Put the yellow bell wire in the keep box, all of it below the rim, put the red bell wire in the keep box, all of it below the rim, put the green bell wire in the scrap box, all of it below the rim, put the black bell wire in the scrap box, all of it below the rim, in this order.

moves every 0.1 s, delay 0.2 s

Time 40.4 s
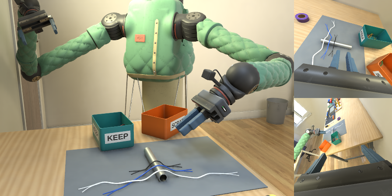C515 R398512528542555428410533472110e337564655 L520569427422559480475500597020e634543544

L504504488
L501500497499500501500
hold
L500498502
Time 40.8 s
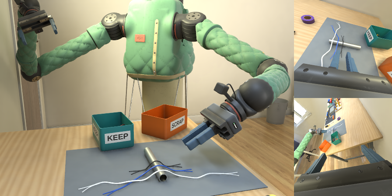C515 R398512528542555428410533472110e337564655 L523574418418553481477499597020e627547542

hold
hold
L486502498
L473506496
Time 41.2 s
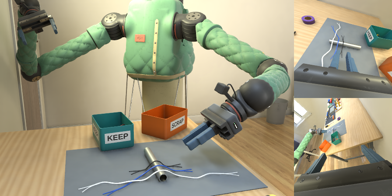C515 R398512529542555428410533472110e337564656 L523573418418553480476500597020e628547542

L467510496
L471512496
R500498502 L478514497
L488515498
